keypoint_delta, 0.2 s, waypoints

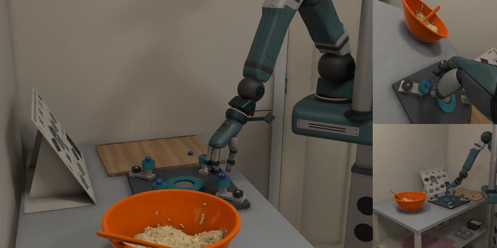R 100 506 1267, 1 100 1, -81 2 -59, 25, tips 15 27 124, 24 67 126, 6 67 125. Base. Camera 606, 0 28 96, 100 0 0

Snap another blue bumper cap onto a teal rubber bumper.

R501510500504500503497500498t500499500i500501500m500500500 B500500500
